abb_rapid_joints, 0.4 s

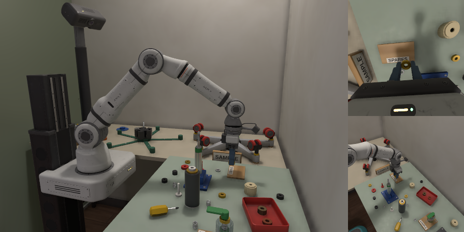R joints -13 38 88 0 55 13, 642 130 65, -1 -1 -100, 0 -100 1, 26. Torso joints 409. Camera 704 -821 465, -30 93 -22, 95 31 -1
MoveAbsJ [-12.7,37.7,87.7,-0.3,55.1,12.6], vmax, fine, tool0;
g_MoveTo 25.7;
Set_torso [409.0];

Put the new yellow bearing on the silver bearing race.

MoveAbsJ [-11.3,28.7,87.7,-0.3,64.2,11.3], vmax, fine, tool0;
g_MoveTo 0.0;
